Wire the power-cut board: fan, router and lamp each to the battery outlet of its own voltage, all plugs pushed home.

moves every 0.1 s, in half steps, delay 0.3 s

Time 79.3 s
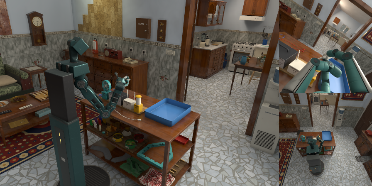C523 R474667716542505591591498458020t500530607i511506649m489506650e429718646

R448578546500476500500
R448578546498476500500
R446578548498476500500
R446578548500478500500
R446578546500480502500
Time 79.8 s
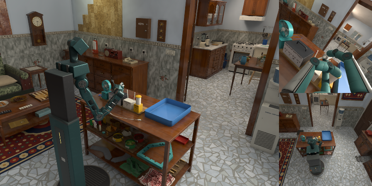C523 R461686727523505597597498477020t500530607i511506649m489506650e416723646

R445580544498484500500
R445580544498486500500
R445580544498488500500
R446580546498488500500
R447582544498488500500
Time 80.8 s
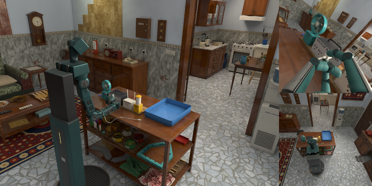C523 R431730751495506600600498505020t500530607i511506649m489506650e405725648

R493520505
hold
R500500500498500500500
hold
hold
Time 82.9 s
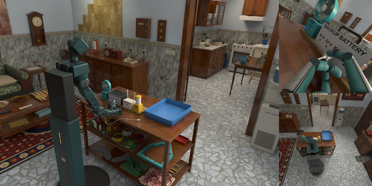C523 R435748763493503600600497507020t500530607i511506649m489506650e416719662

R505500507
R507500509
R507500509
R507500509
R505500507
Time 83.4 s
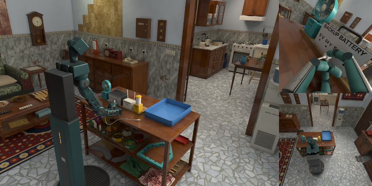C523 R436748764493504600600497507020t500530607i511506649m489506650e418718664

R505500507
R507500509
R507500509
R507498509
R510500511
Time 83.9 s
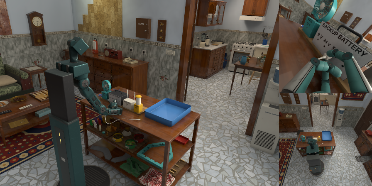C523 R438748766493503600600497507020t500530607i511506649m489506650e420716667

R510500513
R512500514
R515498518
R515498520
R517498520
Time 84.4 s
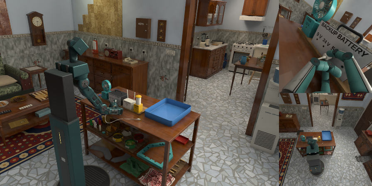C523 R438748767492503600600498508020t500530607i511506649m489506649e422714669

R519498524
R522498525
hold
R515498520500504498500
hold
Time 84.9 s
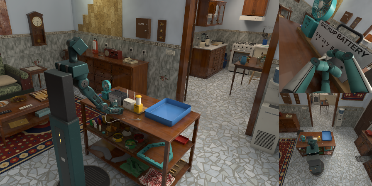C523 R439748769491503600600498509020t500530607i511506649m489506649e425711672

hold
R503498506500502500500
R493498493
R491500491
hold
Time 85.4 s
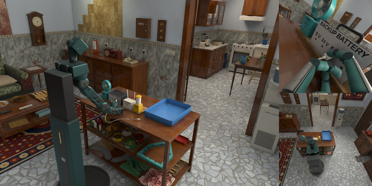C523 R439748769492503600600497508020t500530607i511506649m489506649e423713670

R493498493
hold
R493500495
Ri492496494m507496494
Ri512507498m490506499
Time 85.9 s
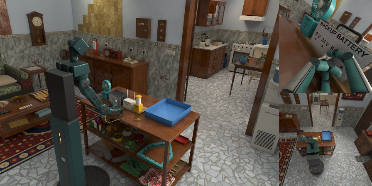C523 R439748768494503600600497506020t500530607i511506649m489506649e421715668

Rm488507497
Ri512507497m488507497
R499504496i510506500m488507499
Ri503502501m491505502
Ri500500502m495503506
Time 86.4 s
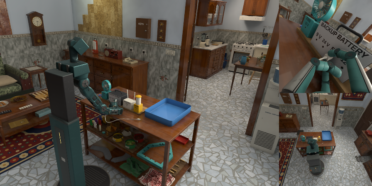C523 R438747768493503600600497507032t500530607i519511647m483510647e421715668

R503512495i497498502m504498505
Rm511493503
Rm513492501
Rm514492498
Ri499499501m503498499
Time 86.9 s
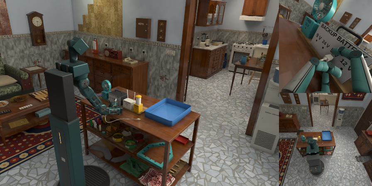C523 R438748767493504600600497507035t500530607i523513648m482510651e421715667

Rm498501497
Rm492505497
R499496494m488507498
R499494478m490506497
R503492461498502498500m496502501
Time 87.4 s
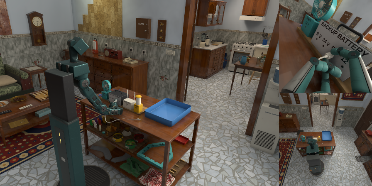C523 R438748767493503600600497507030t500530607i521512649m487508650e421715668

R512490444495504495500m501499503
R523484434490510489500i500500501m508496504
R539478434483516480500i500500502m507496503
R552476438476524473500i499500502m505497501
R566474436467528468500
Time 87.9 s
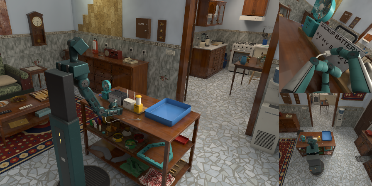C523 R440746758495506600600494505035t500530607i521512650m480512650e414721656

R573474431463532467500i499499501
R581478426459534467500
R582486424455536468500
R584490424451536470500
R583494426450536475500
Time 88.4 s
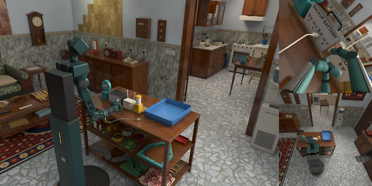C523 R457740741523530593594468488030t500530607i521512652m486508652e407725646

R583498428449536479500
R583502428449536481500
R585506428447534483500
R583510430446534487500
R583514432446534489500
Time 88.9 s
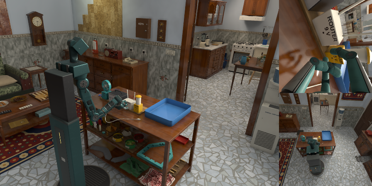C523 R482739717561557556576438481030t500530607i520512652m486508652e411724648

R578518437450534491500
R567524446455530494500
R551528461464522499500
R529530478478512503500
R513528490489504506500
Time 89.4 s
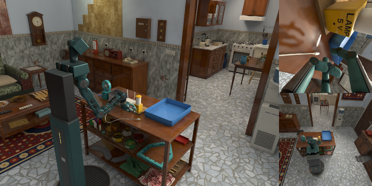C523 R502743699576564511565425490030t500530607i520512652m486508652e421719657

R504518497
hold
R500502500500500502500
hold
hold
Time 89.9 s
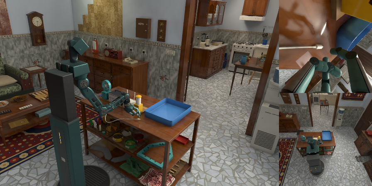C523 R507749694575566495566425496030t500530607i520512652m486508652e425717659

Rm494503500
hold
hold
hold
hold
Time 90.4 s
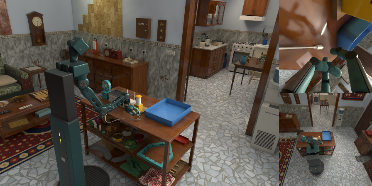C523 R507749694574567495567426496031t500530607i520512652m484509652e425716659

hold
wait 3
R494512501
R488526502
R488534500
R492530499
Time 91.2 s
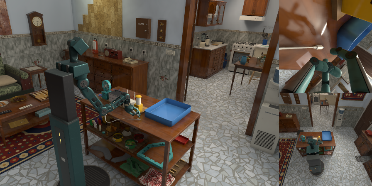C523 R507750694574567495567426496034t500530607i520512652m480512652e425717659

R496526501
R498522500
R500516500
R500512500
hold
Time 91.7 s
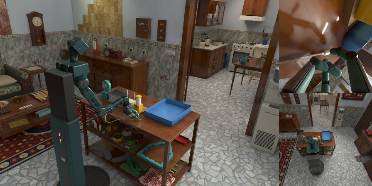C523 R505758694574567495567426496034t500530607i520512652m480512652e422718658

R500502500
hold
hold
hold
hold
